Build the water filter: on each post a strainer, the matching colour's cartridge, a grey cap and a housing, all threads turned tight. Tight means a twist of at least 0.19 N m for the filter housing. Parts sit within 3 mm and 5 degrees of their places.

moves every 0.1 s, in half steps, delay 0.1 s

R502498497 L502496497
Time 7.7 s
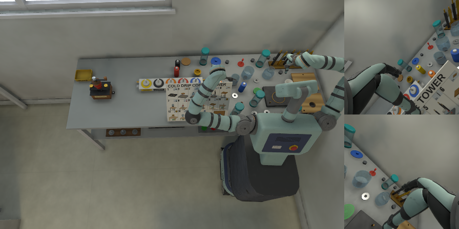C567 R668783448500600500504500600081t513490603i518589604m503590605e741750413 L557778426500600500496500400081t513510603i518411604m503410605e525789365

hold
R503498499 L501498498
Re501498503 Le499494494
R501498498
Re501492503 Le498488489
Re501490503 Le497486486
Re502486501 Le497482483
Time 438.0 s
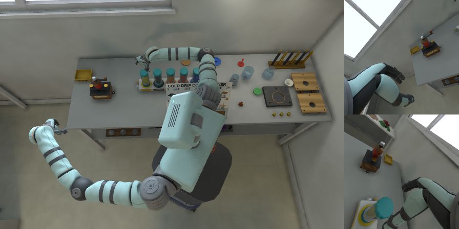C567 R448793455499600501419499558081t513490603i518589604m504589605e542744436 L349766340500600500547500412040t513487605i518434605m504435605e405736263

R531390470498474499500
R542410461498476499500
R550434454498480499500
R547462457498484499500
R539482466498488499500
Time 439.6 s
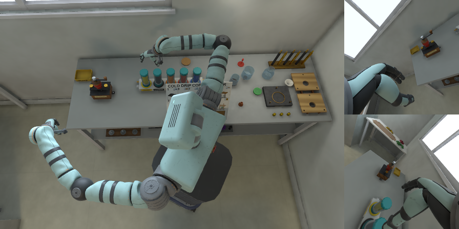C567 R463766442500600500405500532081t513489603i518589604m503589605e559719434 L349766339500600500547500412040t513487605i518434605m504435605e405736263

hold
Lt500505500i500495500m500494500
Lt500511500i500489500m500489500
Lt500515500i500485500m500484500
Lt500517499i500486500m500483500
Lt500514499i500490500m500486500
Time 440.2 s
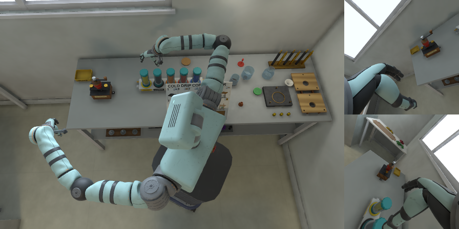C567 R462766442500600500405500532081t513489603i518589604m503589605e559719434 L349766339500600500547500412065t513499605i518422605m504422605e405736263

Li500493500
Li500495499
hold
Lt500501500
hold
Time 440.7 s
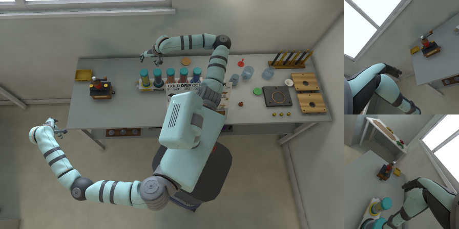C567 R462766442500600500405500532081t513489603i518589604m503589605e559719434 L349766340500600500547500412081t513510603i518411604m504411605e405736263

hold
hold
hold
hold
hold
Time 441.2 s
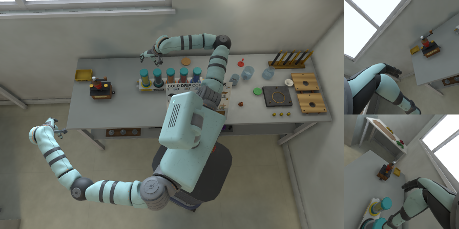C567 R462766442500600500405500532081t513489603i518589604m503589605e559719434 L349766340500600500547500412081t513511603i518411604m504411605e405736263

done
